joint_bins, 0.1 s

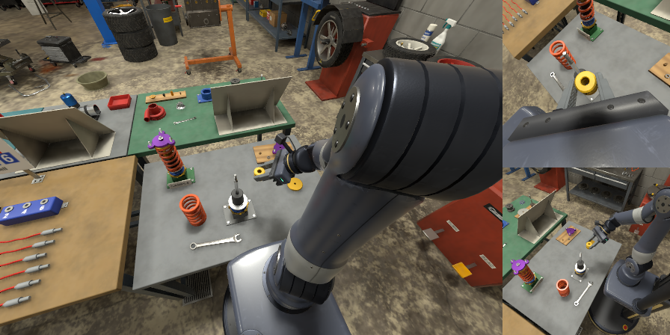R joints 32 11 124 58 61 54, 369 2 294, 41 62 -67, 84 -55 1, 37. Torso joints 523. Base. Head -16 52. Camera 13 133 802, 60 -17 -78, -27 -96 0

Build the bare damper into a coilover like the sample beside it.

115 117 128 129 124 145 67 128 128 128 128 128 128
